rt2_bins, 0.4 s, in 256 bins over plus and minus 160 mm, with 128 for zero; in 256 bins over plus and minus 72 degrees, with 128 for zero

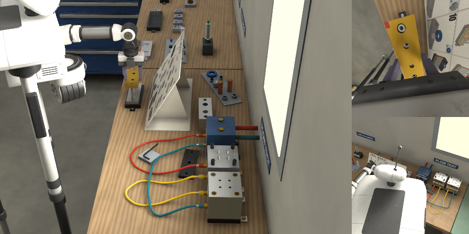R 540 259 120, 0 -1 -100, 94 -35 0, 56. Base. Camera 157 -1522 1230, 25 77 -59, 95 -32 -1

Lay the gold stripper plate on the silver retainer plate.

0 129 128 102 128 128 128 149 128 128 128
